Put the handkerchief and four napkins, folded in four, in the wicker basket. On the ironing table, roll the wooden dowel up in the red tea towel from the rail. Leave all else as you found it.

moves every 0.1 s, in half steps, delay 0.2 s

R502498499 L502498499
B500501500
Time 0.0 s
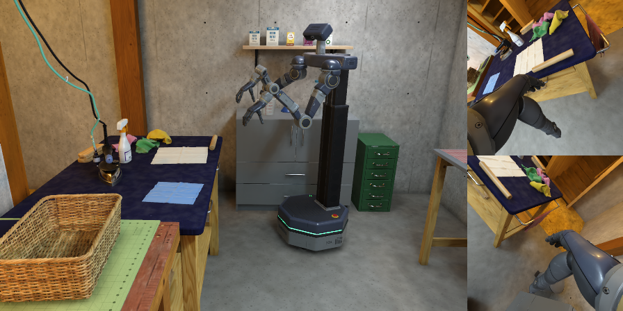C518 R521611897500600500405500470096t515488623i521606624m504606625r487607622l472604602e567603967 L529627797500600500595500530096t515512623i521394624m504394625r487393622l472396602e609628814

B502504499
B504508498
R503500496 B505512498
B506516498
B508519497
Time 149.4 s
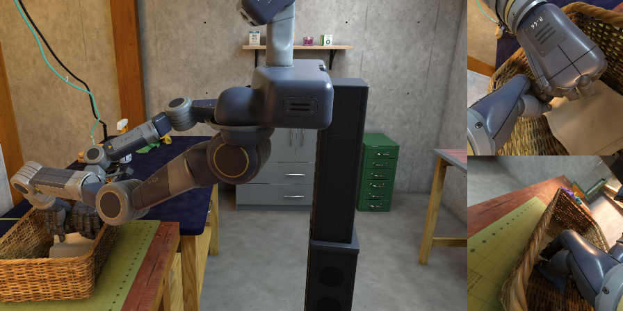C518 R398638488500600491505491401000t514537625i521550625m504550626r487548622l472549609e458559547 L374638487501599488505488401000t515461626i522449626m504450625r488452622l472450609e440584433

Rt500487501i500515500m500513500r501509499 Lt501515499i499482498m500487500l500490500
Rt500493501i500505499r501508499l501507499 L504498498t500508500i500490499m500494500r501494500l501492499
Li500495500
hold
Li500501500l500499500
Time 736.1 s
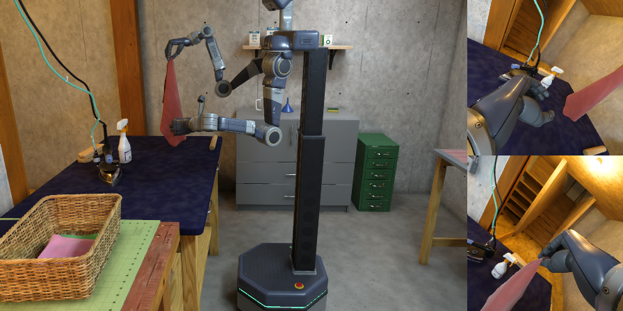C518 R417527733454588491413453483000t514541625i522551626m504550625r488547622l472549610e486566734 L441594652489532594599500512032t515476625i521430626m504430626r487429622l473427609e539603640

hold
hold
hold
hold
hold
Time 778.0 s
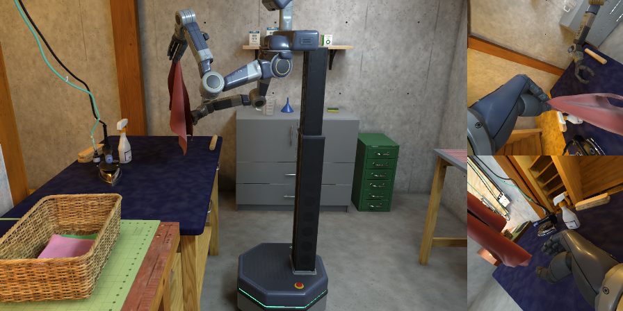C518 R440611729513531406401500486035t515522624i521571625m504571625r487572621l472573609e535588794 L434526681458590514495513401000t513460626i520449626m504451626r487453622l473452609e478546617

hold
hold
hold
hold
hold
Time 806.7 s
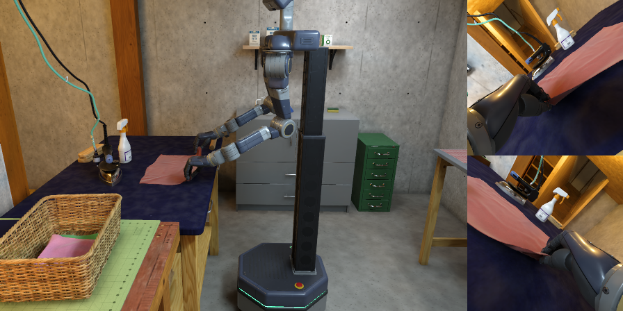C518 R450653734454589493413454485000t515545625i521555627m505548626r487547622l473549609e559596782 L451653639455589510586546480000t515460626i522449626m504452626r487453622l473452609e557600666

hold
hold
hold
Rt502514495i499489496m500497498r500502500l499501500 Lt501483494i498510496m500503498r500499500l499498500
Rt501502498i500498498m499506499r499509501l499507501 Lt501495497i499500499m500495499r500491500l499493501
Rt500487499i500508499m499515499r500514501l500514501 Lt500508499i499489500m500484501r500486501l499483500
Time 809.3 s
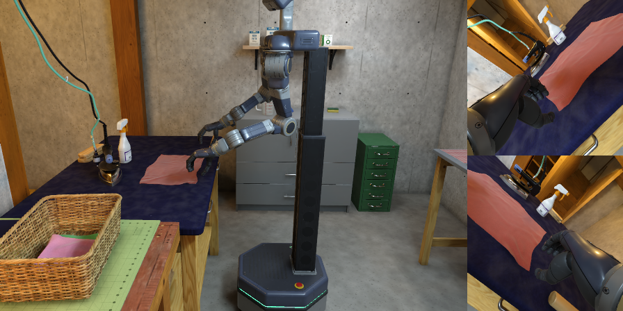C518 R461640737468595500406469485044t515517625i521576626m504576626r488577622l473578609e549582802 L459642634468595501591531471039t515480624i521426625m504426625r487425622l473424609e559599668

hold
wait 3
L500500500
hold
hold
hold
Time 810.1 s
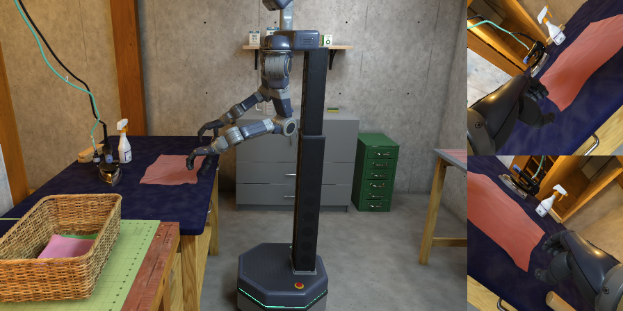C518 R461638737469595501406469485045t515517624i521576626m504576626r488578622l473579609e548581803 L459641634469595501591530470040t515481624i521425625m504426625r487425622l473423609e559599668

R503496521500502496500t500499500i500501500m500502500r500501500l500501500 L496488504498506496500m500499500l500499500
R507494541499504494500t500498500i500503500r500502500l500502500 L487480511497512495500r500499500
R508494547499506494500m500502500l500502500 L484476512499514494500
R508496547498506492500t500498500i500503500m500502500r500502500l500503500 L484476512499516494500t500501500i500499500l500499500
R508496547498504492500l500502500 L484476512499516494500
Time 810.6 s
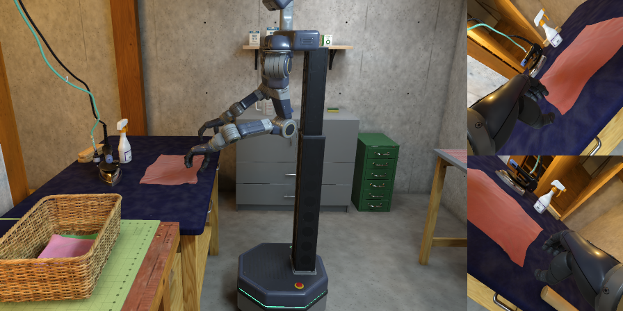C518 R462638743472596501405472488048t515516624i521578626m504578626r488579622l473580609e549578806 L457638636472596502589527464041t515481624i521425625m504425625r487425622l473423609e558600665

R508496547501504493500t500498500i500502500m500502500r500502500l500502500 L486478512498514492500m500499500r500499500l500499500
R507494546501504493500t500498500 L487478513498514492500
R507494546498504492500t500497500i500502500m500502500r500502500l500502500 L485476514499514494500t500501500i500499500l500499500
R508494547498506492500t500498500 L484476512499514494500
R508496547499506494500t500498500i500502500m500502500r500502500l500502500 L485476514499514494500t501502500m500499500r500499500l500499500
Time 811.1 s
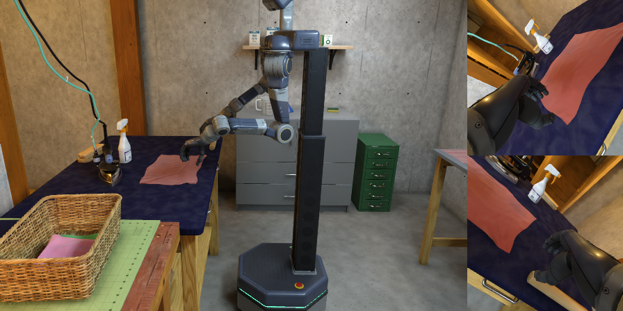C518 R464637758480598501402480493053t515513625i521581626m504581626r488581622l473583609e551567814 L452631640480598504585519450043t514482624i521424625m504424625r487424622l473422609e552603649

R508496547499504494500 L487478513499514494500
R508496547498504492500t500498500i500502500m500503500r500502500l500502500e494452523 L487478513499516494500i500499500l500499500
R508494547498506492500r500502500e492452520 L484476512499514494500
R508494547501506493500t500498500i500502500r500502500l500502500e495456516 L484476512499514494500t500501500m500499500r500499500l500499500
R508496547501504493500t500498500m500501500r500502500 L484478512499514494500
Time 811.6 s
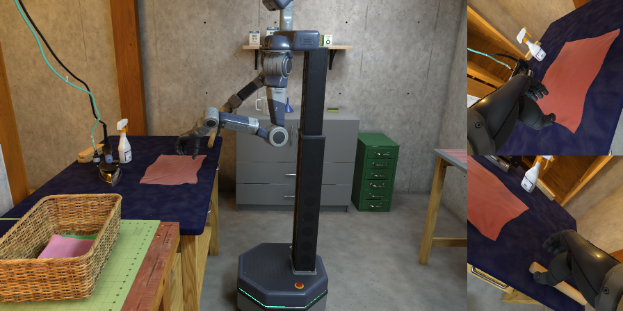C518 R466636772487599500401487498059t515510625i521584626m504584626r488584622l472587609e552555820 L447625644487599505578513438045t515484624i521423625m504423625r487423622l473420609e543603635

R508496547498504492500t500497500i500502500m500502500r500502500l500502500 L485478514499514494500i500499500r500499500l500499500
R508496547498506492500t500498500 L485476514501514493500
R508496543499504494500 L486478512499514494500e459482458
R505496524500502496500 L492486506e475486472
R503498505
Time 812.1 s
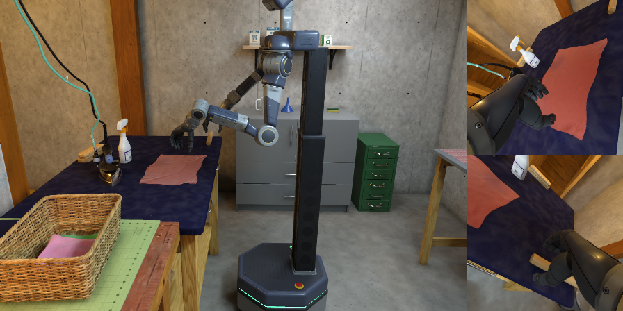C518 R468635784494600500400494502064t515508625i521586626m504586626r488586622l472589609e551545823 L443620648494600505570508429047t515484624i522422625m504422625r487422622l473419609e534600625

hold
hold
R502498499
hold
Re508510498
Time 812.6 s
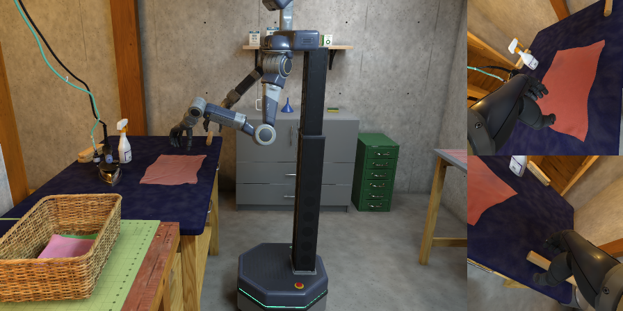C518 R468635786495600500400495503064t515507625i521586626m504586626r488586621l472589609e550541824 L442619648495600505569507428047t515484624i522422625m504422625r487422622l473419609e531598622

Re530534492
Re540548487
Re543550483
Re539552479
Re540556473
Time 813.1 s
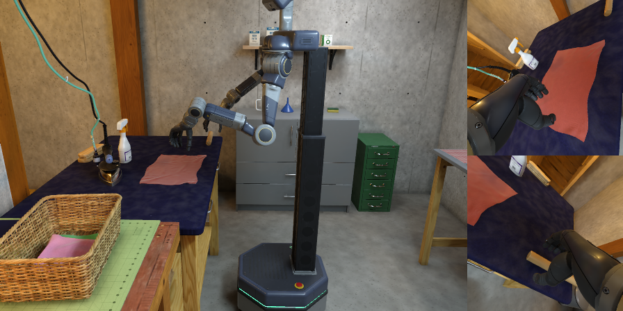C518 R468635786495600500400495503064t515507625i521586626m504586626r488586621l472589609e558550821 L442619648495600505569507428047t515484624i522422625m504422625r487422622l473419609e531599622

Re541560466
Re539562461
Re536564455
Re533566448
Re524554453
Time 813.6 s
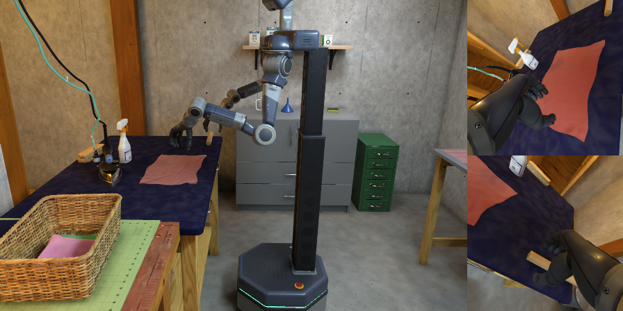C518 R468635786495600500400495503064t515507625i521586626m504586626r488586621l472589609e569567811 L442619648495600505569507428047t515484624i522422625m503422625r487422622l473419609e531598622

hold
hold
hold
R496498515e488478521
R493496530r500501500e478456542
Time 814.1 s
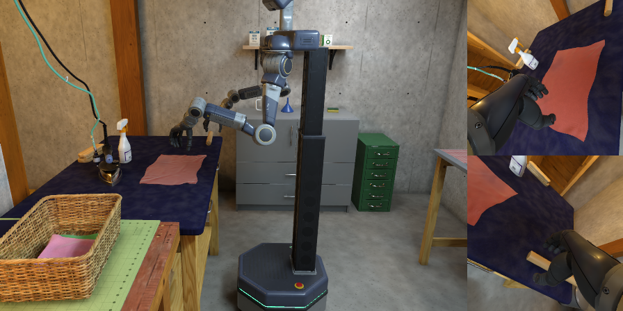C518 R468635786495600500400495503064t515507625i521586626m504586626r488586621l472589609e572574805 L442619648495600505569507428047t515484624i522422625m504422625r487422622l473419609e531598622

R492494538499498498500e477456538
R492494538e480466528
R491492536499498498500
R490494534501498497500t500499500i500501500m500501500
R491494536
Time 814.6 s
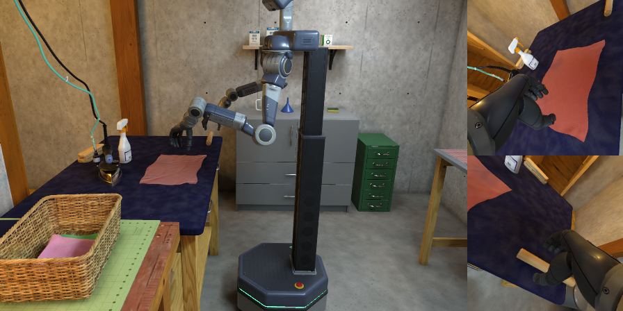C518 R465634796497600500400497501064t515507625i521586626m504586626r487587621l472589609e567563814 L442619648495600505569507428047t515484624i522422625m503422625r487422622l473419609e531599622

R491494536
R491494536499498498500
R491494536l500501500
R491494536501498497500
R492494533
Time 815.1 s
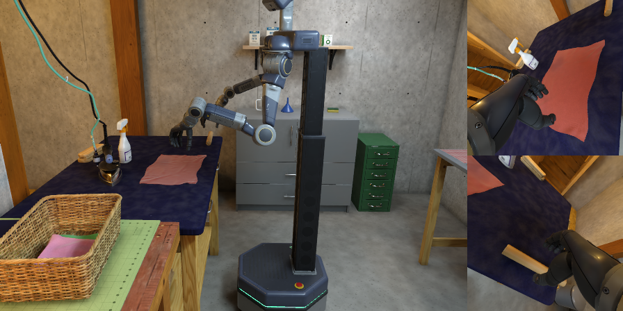C518 R462633806499600500400499500065t515507625i521587626m504587626r487587621l472590609e562555819 L442619648495600505569507428047t515484624i522422625m503422625r487422622l473419609e531599622

R495494518
hold
R504498498
hold
hold
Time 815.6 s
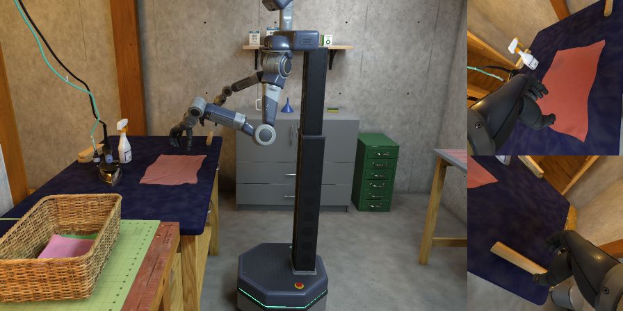C518 R461632811500600500400500499065t515507625i521587626m504587626r487587621l472590609e559553820 L442619648495600505569507428047t515484624i522422625m503422625r487422622l473419609e531599622

hold
Re504514494
Re514546480
Re521570465
Re517576458
Re510576453
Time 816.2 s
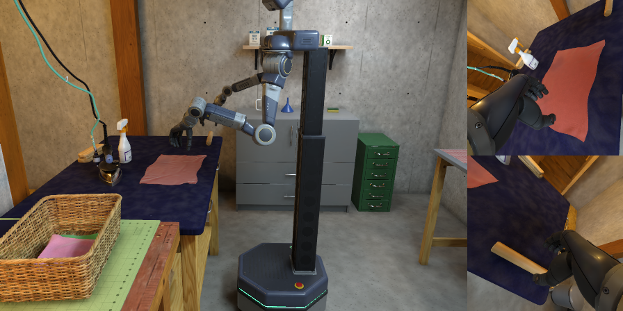C518 R461632811500600500400500499065t515507625i521587626m504587626r487587621l472590609e561557818 L442619648495600505569507428047t515484624i522422625m504422625r487422622l473419609e531599622

Re504574449
Re496568446
Re490564443
Re484560441
Re480554441
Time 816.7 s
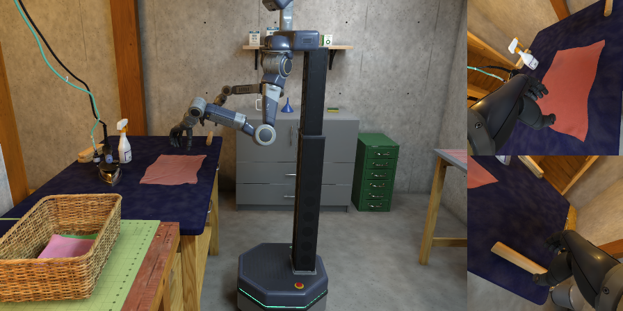C518 R461632811500600500400500499065t515507625i521587626m504587626r487587621l472590609e564581801 L442618648495600505569507428047t515484624i522422625m503422625r487422622l473419609e531598622

Re476548443
Re473542444
Re469536446
Re468530449
Re468526453
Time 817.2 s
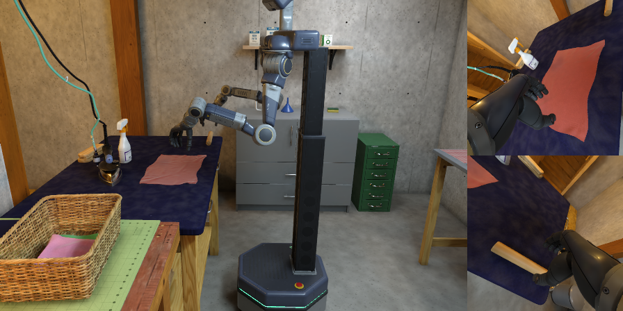C518 R461632811500600500400500499065t515507625i521587626m504587626r487587621l472590609e557594785 L442619648495600505569507428047t515484624i522422625m504422625r487422622l473419609e531598622

Re470520461
hold
hold
hold
R503500501
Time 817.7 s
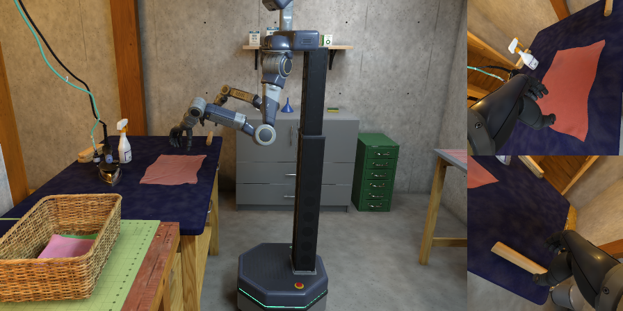C518 R461632810500600500400500499065t515507625i521587626m504587626r487587621l472590609e552599777 L442619648495600505569507428047t515484624i522422625m504422625r487422622l473419609e531599622

R502508499e495512498 L502508499e497508499
R502524499e495526498 L502524499e497524499
R502538499e497538499 L502540499e498536501
R502548499e499542498 L502550499e501542502
R502550499e499542498 L502550499e501542502
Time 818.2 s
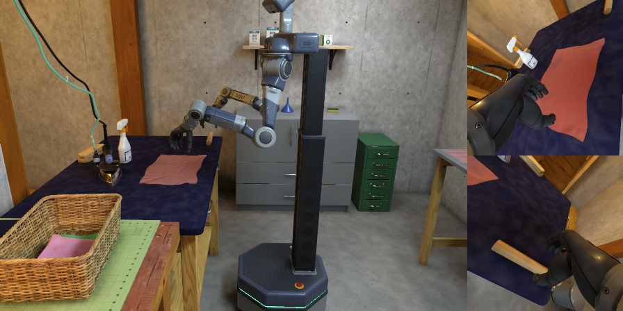C518 R461637811500600500400500500065t515507625i521587626m504587626r487587621l472590609e552604776 L442624648495600505569507428047t515484624i522422625m503422625r487422622l473419609e532603622

R502542499e498540501 L504542498e500540500
R502538499e499538503 L504538498e497538499
R502534499e499538503 L503534501e496538497
R502536499e499538503 L502536499e495538498
R502530499e498538505 L502532499e494538496
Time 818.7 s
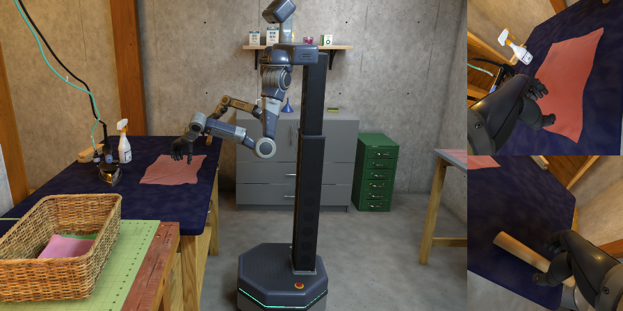C518 R461650811500600500400500499065t515507625i521587626m504587626r487587621l472590609e552615775 L443637648495600505569507428047t515484624i522422625m503422625r487422622l473419609e532615622

R502518499e498530505 L502518499e493530495
hold
hold
hold
hold
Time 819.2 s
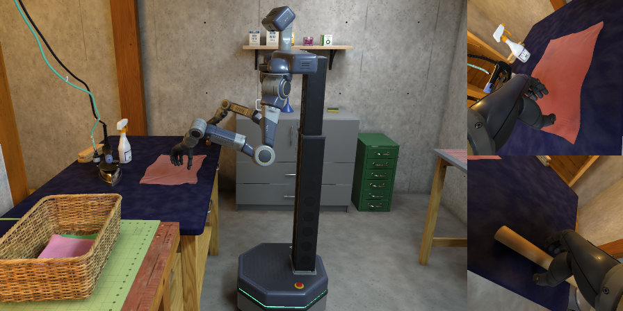C518 R461654811500600500400500499065t515507625i521587626m504587626r487587621l472590609e552622776 L442641648495600505569507428047t515484624i522422625m503422625r487422622l473419609e531621622

hold
Rt500504500i500496500m500495500r500495500l500496500
hold
Rt500504500i500496500m500495500r500495500l500496500
Rt500504500i500495500m500495500r500495500l500495500
Rt500504500i500495500m500495500r500495500l500495500
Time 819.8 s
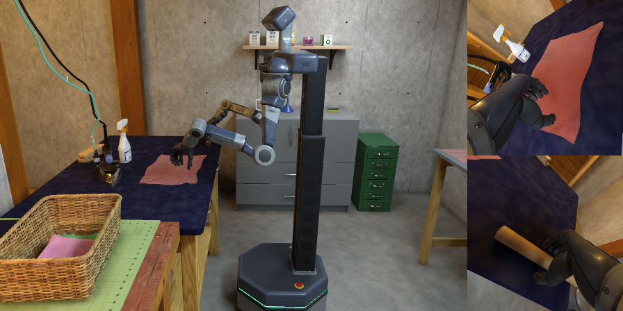C518 R461654811500600500400500499058t515510625i521583626m504582626r488583622l472586609e552621776 L442641648495600505569507428047t515484624i522422625m504422625r487422622l473419609e531621622

Rt500504500i500495500m500495500r500495500l500495500
Rt500504500i500495500m500494500r500495500l500495500
Rt500504500i500494500m500494500r500495500l500495500
Rt500504500i500494500m500494500r500495500l500495500
Rt500504500i500494500m500494500r500495500l500495500
